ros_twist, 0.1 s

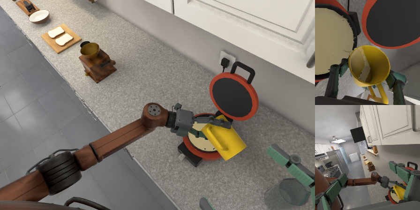R 239 -361 529, 81 58 -7, 58 -81 -3, 138. L 505 -408 156, -8 -94 -34, -4 -34 94, 100. Camera 134 -278 882, 56 13 -82, 5 -99 -12

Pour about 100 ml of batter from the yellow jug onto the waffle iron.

right_twist: {linear: {x: 0.000, y: 0.000, z: 0.000}, angular: {x: 0.00, y: 0.00, z: 0.00}}
right_gripper: {position: 0.138}
left_twist: {linear: {x: 0.000, y: 0.000, z: 0.000}, angular: {x: 0.00, y: 0.00, z: 0.00}}
left_gripper: {position: 0.090}
